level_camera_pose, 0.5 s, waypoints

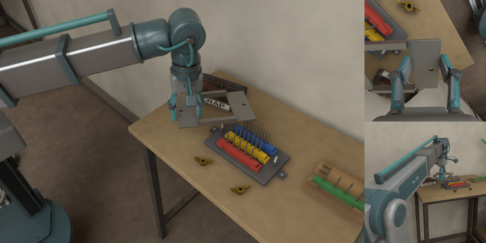R 0 499 530, -1 100 0, -99 -1 -14, 51. Base. Camera 609, -2 71 71, 100 2 0
R500625382499600500401499486051 B500500500

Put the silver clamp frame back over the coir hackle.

R516623382500600500412500547042
